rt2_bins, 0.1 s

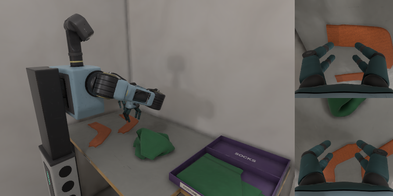R 400 22 114, 0 -1 -100, -99 14 0, 60, tips 19 -39 131, 19 37 131, -19 37 131, -19 -38 131. L 541 315 94, -1 0 -100, -11 -99 0, 48, tips 19 33 130, 19 -31 131, -19 -31 131, -19 31 131. Base. Camera -284 -859 574, 66 70 -27, 72 -69 -3

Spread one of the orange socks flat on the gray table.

0 126 134 126 129 128 138 157 128 133 127 128 119 127 128 119 127 128 137 127 129 130 125 128 128 128 128 128 128 128 128 128 128 128 128 128 128 128 128 128 128 128
